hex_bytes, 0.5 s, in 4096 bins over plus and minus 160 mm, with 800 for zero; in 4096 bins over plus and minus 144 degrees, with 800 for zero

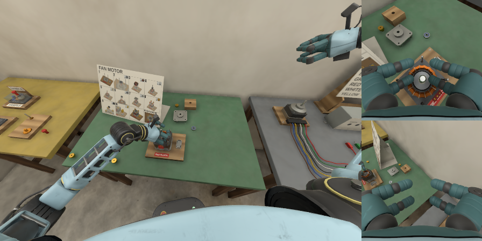R 432 207 475, -57 58 58, 71 0 70, 28, tips 19 -22 108, 19 22 109, -19 22 108, -19 -22 109. L -73 510 322, 59 67 46, 61 0 -79, 24, tips 19 20 109, 19 -20 109, -19 -22 110, -19 21 110. Base. Camera 1441, 0 79 61, 100 0 0

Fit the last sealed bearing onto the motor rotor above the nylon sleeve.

770320BC68147DC7EAC9C8007FC81A80082A8238008238228007D0823BDC70E35084680A7C9C928008008008008008008008297E58007FC7F1800800800
